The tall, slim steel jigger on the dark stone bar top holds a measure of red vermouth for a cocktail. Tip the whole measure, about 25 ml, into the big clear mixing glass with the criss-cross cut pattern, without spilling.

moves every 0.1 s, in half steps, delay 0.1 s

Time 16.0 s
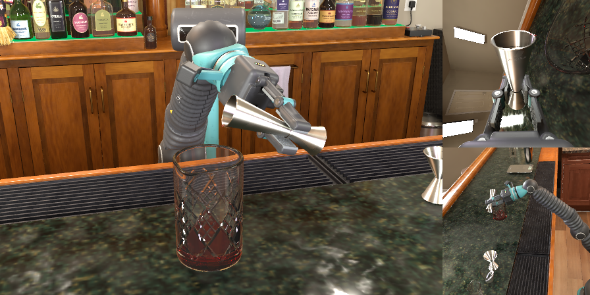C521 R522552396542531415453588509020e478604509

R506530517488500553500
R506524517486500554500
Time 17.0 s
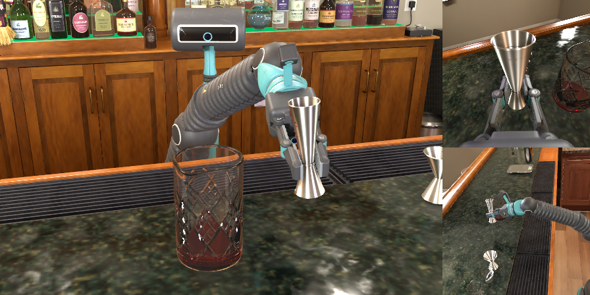C521 R530564399508533406400508494020e485596524

R538566504495496509500
R523562502
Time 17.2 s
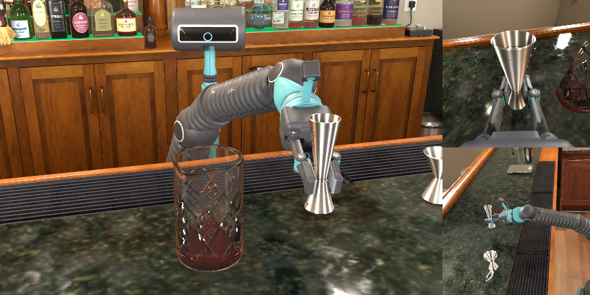C521 R534571399506531405400500493020e486595527

R511550499
R504534498502500499500
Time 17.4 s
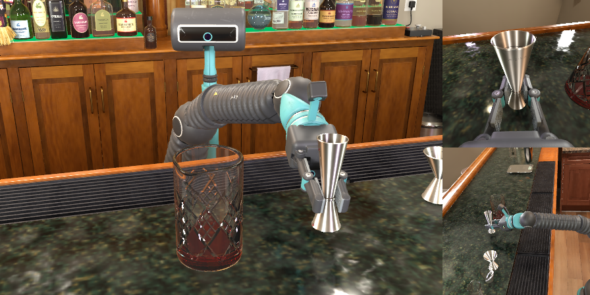C521 R537577399507531405400500492020e485594531

R502522499
hold
